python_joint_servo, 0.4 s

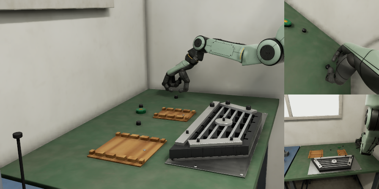R joints 32 35 63 16 -64 -27, 717 -320 27, 0 0 -100, 99 -13 0, 14, tips 22 33 129, 23 80 131, 8 52 89, -13 48 80. Torso joints 726. Base. Camera 387 1175 417, 31 -92 -25, -95 -31 -4
arm.servo_j([0.562, 0.607, 1.096, 0.280, -1.119, -0.477])
arm.gripper.move(0.014)
arm.move_thumb(0.022, 0.033, 0.129)
arm.move_index(0.023, 0.080, 0.131)
arm.move_middle(0.008, 0.052, 0.089)
arm.move_ring(-0.013, 0.048, 0.080)
torso.move(0.726)
base.move(0.000, 0.000, 0.000)

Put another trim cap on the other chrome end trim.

arm.servo_j([0.560, 0.608, 1.034, 0.288, -1.059, -0.495])
arm.move_thumb(0.023, 0.033, 0.129)
arm.move_index(0.023, 0.080, 0.130)
arm.move_middle(0.008, 0.052, 0.090)
arm.move_ring(-0.013, 0.048, 0.079)
